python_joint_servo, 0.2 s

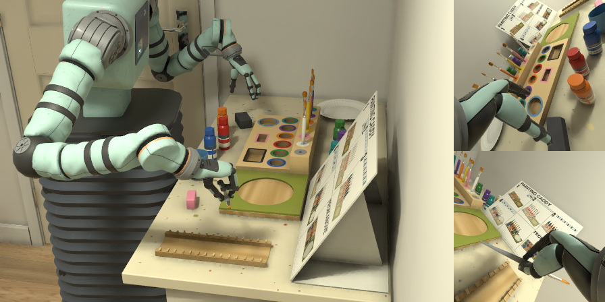R joints -22 48 37 111 106 -72 -2, 341 -490 150, 20 23 -95, 96 14 24, 1, tips 12 28 104, 14 47 105, 5 37 56. L joints 6 29 -7 138 76 -111 33, 351 186 120, 0 0 -100, -77 63 0, 80, tips 12 7 104, 18 -85 105, 3 -85 105. Torso joints 269. Base. Camera 425 -1572 780, -7 90 -44, 100 6 -3
right.servo_j([-0.376, 0.838, 0.639, 1.932, 1.852, -1.253, -0.035])
right.gripper.move(0.001)
right.move_thumb(0.012, 0.028, 0.104)
right.move_index(0.014, 0.047, 0.105)
right.move_middle(0.005, 0.037, 0.056)
left.servo_j([0.111, 0.504, -0.127, 2.406, 1.327, -1.935, 0.570])
left.gripper.move(0.080)
left.move_thumb(0.012, 0.007, 0.104)
left.move_index(0.018, -0.085, 0.105)
left.move_middle(0.003, -0.085, 0.105)
torso.move(0.269)
base.move(0.000, 0.000, 0.000)

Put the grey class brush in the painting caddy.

right.servo_j([-0.367, 0.857, 0.671, 2.011, 1.874, -1.257, -0.101])
right.gripper.move(0.000)
right.move_thumb(0.013, 0.034, 0.103)
right.move_index(0.014, 0.041, 0.104)
right.move_middle(0.005, 0.037, 0.057)
left.gripper.move(0.079)
left.move_index(0.017, -0.085, 0.106)
